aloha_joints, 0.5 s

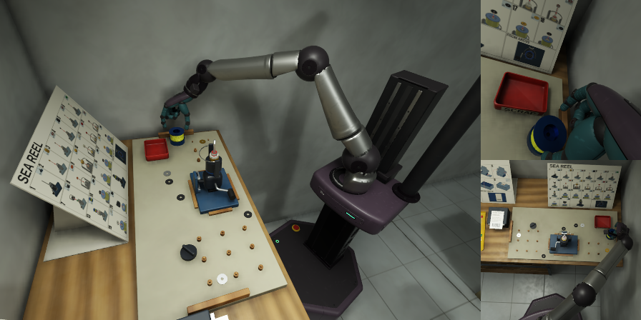R joints 64 43 6 63 23 44 -30, 467 -533 951, 11 13 -99, 78 -63 0, 45, tips 16 6 124, 15 88 125, 6 44 74, -10 40 66, -21 39 60. Torso joints 576. Base. Camera 809 232 1484, -52 -57 -64, -79 61 9
[1.110, 0.750, 0.109, 1.096, 0.406, 0.770, -0.531, 0.47, 0.016, 0.006, 0.124, 0.015, 0.088, 0.125, 0.006, 0.044, 0.074, -0.010, 0.040, 0.066, -0.021, 0.039, 0.060, 0.576, 0.000, 0.000, 0.000]

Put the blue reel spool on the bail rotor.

[1.111, 0.750, 0.112, 1.110, 0.409, 0.756, -0.538, 0.47, 0.016, 0.006, 0.124, 0.015, 0.088, 0.125, 0.006, 0.044, 0.074, -0.010, 0.040, 0.066, -0.021, 0.039, 0.060, 0.576, 0.000, 0.000, 0.000]
